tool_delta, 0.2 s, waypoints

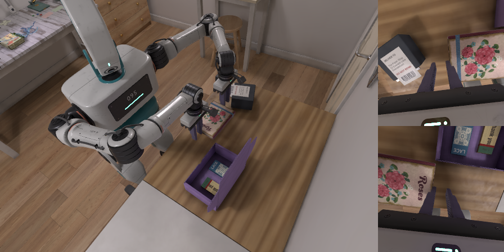R -47 842 564, -1 100 -1, -61 -1 -79, 28. L 93 841 744, 1 100 1, -61 1 -79, 28. Base. Camera 1728, -8 81 59, 100 10 0

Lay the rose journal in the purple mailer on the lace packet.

R532537497501500500502 L531543496499500500502 B500500500
